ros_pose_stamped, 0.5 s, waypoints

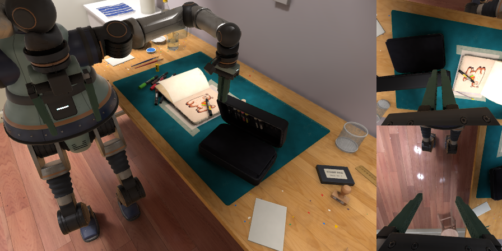R 410 21 1141, 0 0 -100, 0 100 0, 80. L 309 495 966, -1 2 -100, -93 -36 0, 8. Camera 883 25 1510, -64 37 -68, 50 87 0
right_pose: {position: {x: 0.4098, y: 0.0215, z: 1.1412}, orientation: {x: 0.000, y: -1.000, z: 0.000, w: 0.000}}
right_gripper: {position: 0.0800}
left_pose: {position: {x: 0.3090, y: 0.4948, z: 0.9657}, orientation: {x: -0.823, y: 0.568, z: 0.010, w: 0.004}}
left_gripper: {position: 0.0080}

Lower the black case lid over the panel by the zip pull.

right_pose: {position: {x: 0.4100, y: 0.0219, z: 1.1412}, orientation: {x: 0.000, y: -1.000, z: 0.000, w: 0.000}}
left_pose: {position: {x: 0.3431, y: 0.4104, z: 0.8830}, orientation: {x: -0.822, y: 0.569, z: 0.011, w: 0.007}}
left_gripper: {position: 0.0070}
